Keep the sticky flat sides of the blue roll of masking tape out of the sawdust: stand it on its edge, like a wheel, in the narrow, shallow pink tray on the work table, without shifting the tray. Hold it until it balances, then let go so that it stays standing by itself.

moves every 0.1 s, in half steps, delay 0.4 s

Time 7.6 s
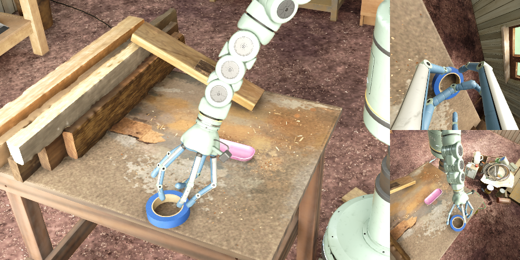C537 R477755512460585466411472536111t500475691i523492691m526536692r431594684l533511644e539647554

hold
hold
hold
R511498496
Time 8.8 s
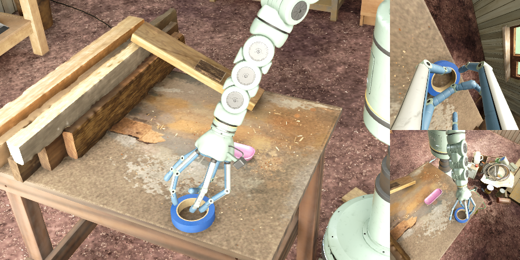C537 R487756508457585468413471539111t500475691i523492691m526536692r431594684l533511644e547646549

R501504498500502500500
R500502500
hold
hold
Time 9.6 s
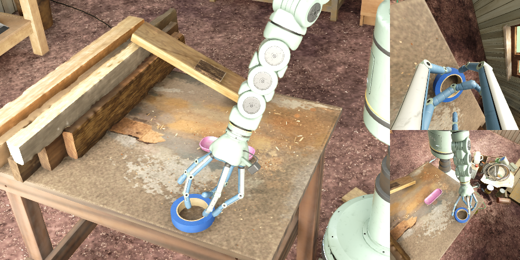C537 R493757506457585469413471541111t500475691i523492691m526536692r431594684l533511644e550647547

R489530494
R494526495
R495518496
R497510498
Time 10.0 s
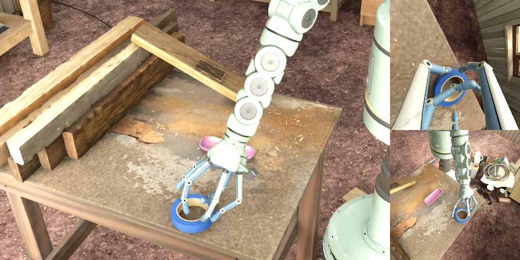C537 R491762506457585469413471541111t500475691i523492691m526536692r431594684l533511644e548650547

R498506499
hold
hold
hold
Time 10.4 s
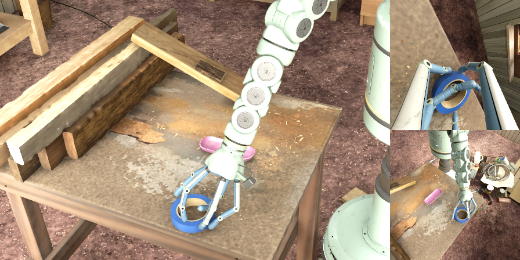C537 R489768505457585469413471541111t500475691i523492691m526536692r431594684l533511644e546656546

Rt500507501i494502501r507490506
hold
Rt500507500i493502500r508490506
Rt500506499r508489505
Rt500509498i496501499
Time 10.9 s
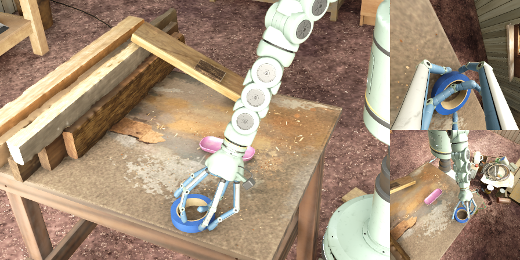C537 R489768505457585469413471541108t500477692i522493692m526536692r433592686l533511644e546657546

Rt500511497i494502499
Rt500512495i492503497
Rt500513495i490503497
Rt500513494i490503496
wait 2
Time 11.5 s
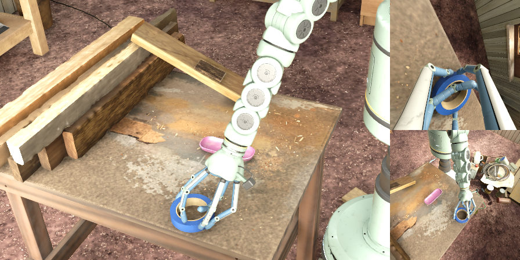C537 R489768505457585469413471541099t500483692i516495692m526536692r438586690l533511644e546657546

hold
R500488500
R500474503498500499500
R499460507494502495500
R498450512487504490500
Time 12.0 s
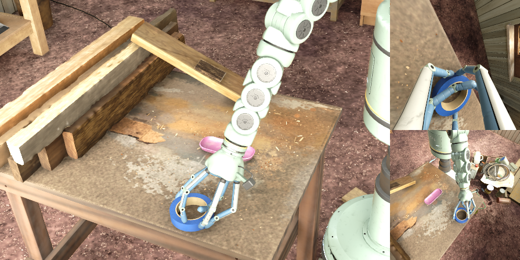C537 R489768505457585469413471541098t500486691i514495691m526536692r436588688l533511644e546657546

R498448519481508482500
R501452524475510477500
R497456526471510475500
R496460528473512473500
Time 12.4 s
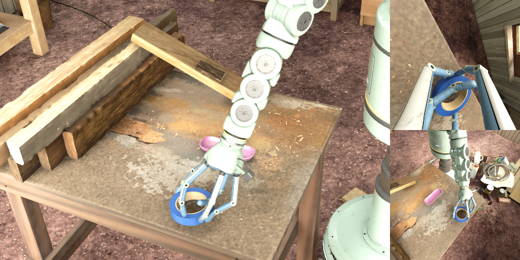C537 R489760506459585466413476544098t500486691i514495691m526536692r436588688l533511644e546650550

R493462528474512472500
R494464531474514472500
R494468533474516472500
R495470535477516471500
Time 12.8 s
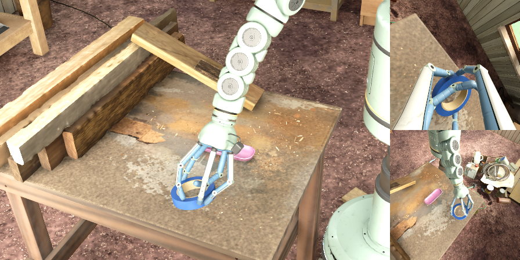C537 R490752510469584455415497552098t500486691i514495691m526536692r436588688l533511644e544646561

R497474539477516471500
R498476542478516470500
R496480543480518471500
R499482543481518472500
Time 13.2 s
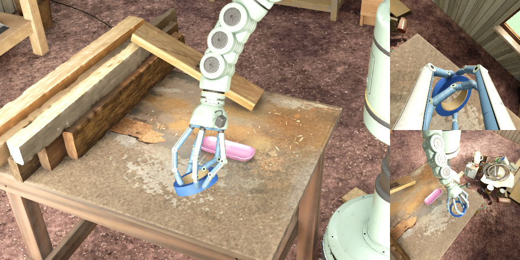C537 R490745516480580443423523560098t500486690i514496691m526536692r436588688l533511644e539643574

R501484544482520471500
R500488546482520471500
R501492547484520472500
R501494550486522473500
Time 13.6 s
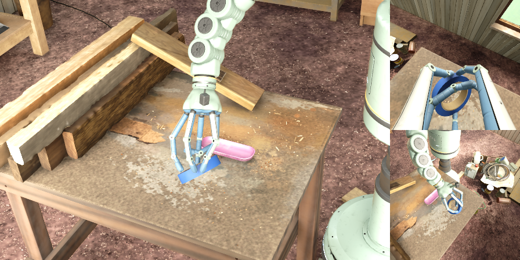C537 R490740524488573433439547563098t500486690i514496691m526536692r436588688l533511644e534643586

R503494548486524473500
R503496548486524473500
R503500551486524473500
R505502552487526474500
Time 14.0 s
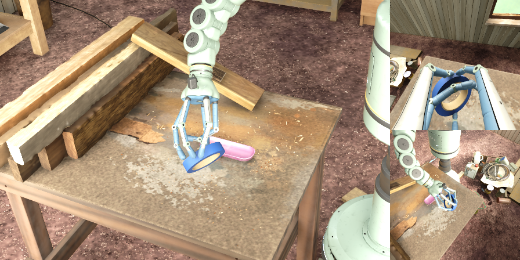C537 R490736535491566425464568564098t500486690i514496691m526536692r436588688l533511644e532646600

R506502551489528476500
R507504549489528476500
R509508550489528476500
R509508550490528477500
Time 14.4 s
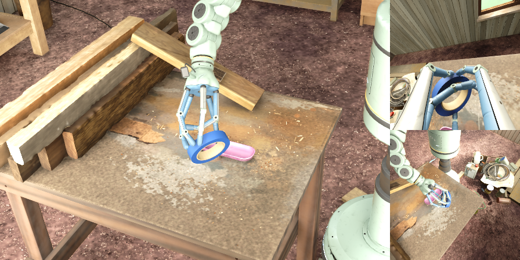C537 R491736544490560421487578561098t500486690i514496691m526536692r436588688l533511644e533648608

R509508550490530477500
R510510549489530478500
R513514548491532480500
R515514545492532481500
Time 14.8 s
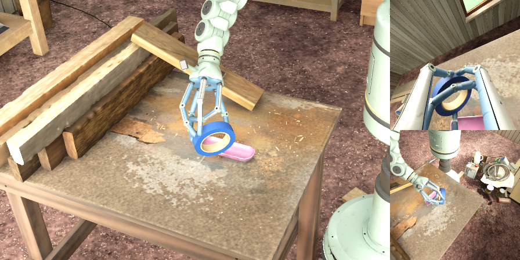C537 R492737556482555419517583553098t500486690i514496691m526536692r436588688l533511644e536650620

R515514542491532483500
R516516538490532484500
R513516538490534484500
R517516536490534484500
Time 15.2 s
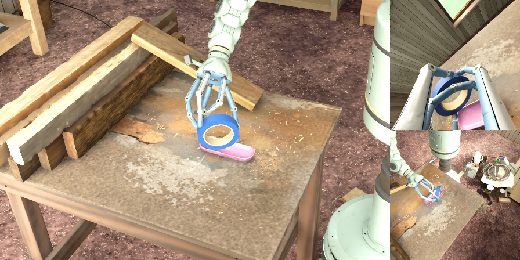C537 R494739565472553420538583542098t500486690i514496691m526536692r436588688l533511644e540651626

R517518536490534487500
R517520534490534490500
R516522528492530491500
R514524524492526494500
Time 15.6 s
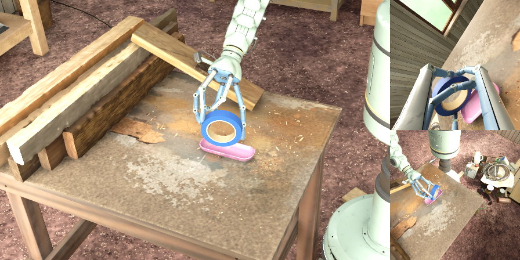C537 R496742575457550425557579520098t500486690i514496691m526536692r436588688l533511644e548654635

R512524517495516496500
R507522508498508499500
R502512504
hold
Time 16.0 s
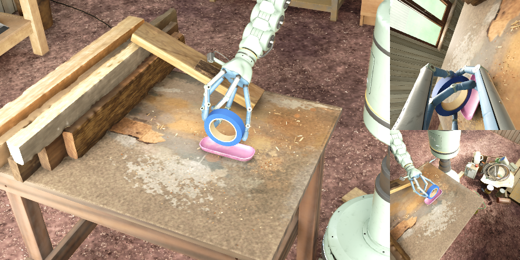C537 R499747582443549434564576501098t500486690i514496691m526536692r436588688l533511644e556658639

hold
hold
R501500498
R500504497
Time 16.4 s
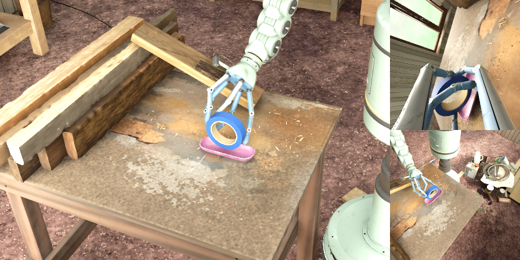C537 R500750583441548435565576498098t500486690i514496691m526536692r436588688l533511644e557661639

R499506494498498499500
R499508494
R500508497500498500500
R500510497
R501510498500498500500
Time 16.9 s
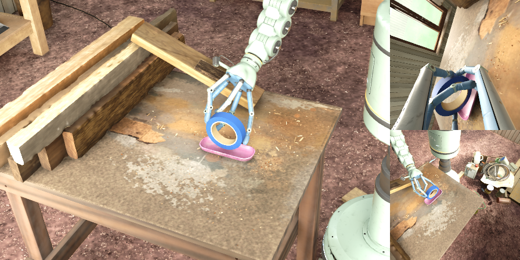C537 R500751583442548435565576498098t500486690i514496691m526536692r436588688l533511644e557662638

R500510500
R499510502
R500508500
R502508501
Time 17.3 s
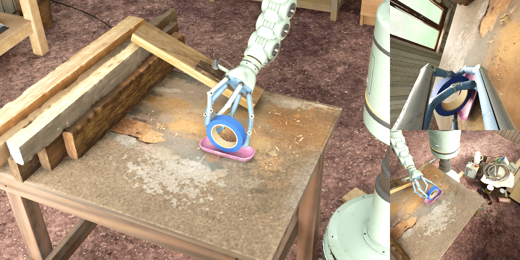C537 R500753582442548434565576499098t500486690i514496691m526536692r436588688l533511644e556663638

R502508501
R500500500
hold
hold
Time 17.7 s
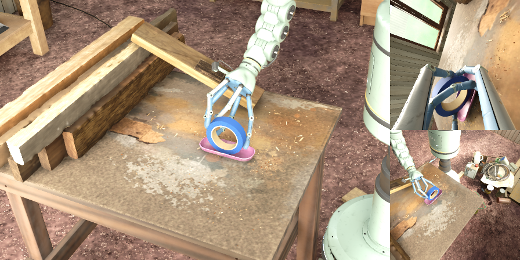C537 R500754582443548434565576499099t500486690i514496691m526536692r436588688l533511644e555665637

hold
hold
hold
Rt500494499i505498499r495507496
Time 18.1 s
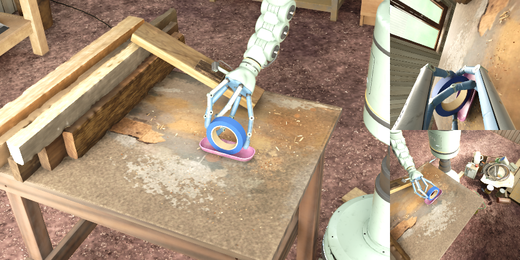C537 R500754582443548434565576499099t500486690i514496691m526536692r436588688l533511644e555665637

Rt500495498r493510494
Rt500495498r493510494
Rt500491500i507498500r493509493
Rt500488503i508497501
Rt500486503i509497501r498502498
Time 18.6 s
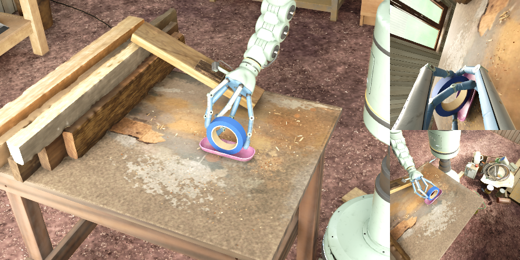C537 R500754582443548434565576499100t500485690i514495691m526536692r435589688l533511644e555665637

Rt500490502i509497501
Ri509497501
hold
hold
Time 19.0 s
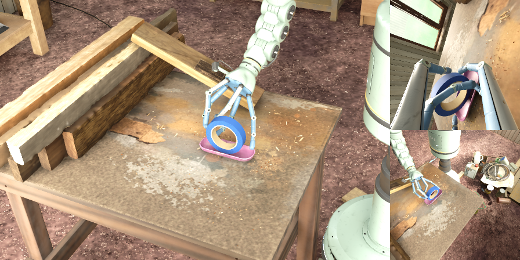C537 R500754582443548434565576499119t500473690i523493690m526536692r426602679l533511644e555665637

hold
R505498507
R510494513
R517488524
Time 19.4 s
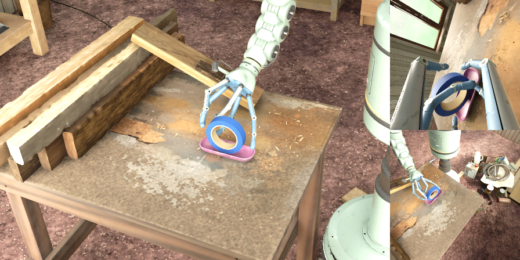C537 R500754582443548434565576499125t500463692i534489692m526536692r426602679l533511644e555665637

R522484533
R528474542
R531462548
R534448550
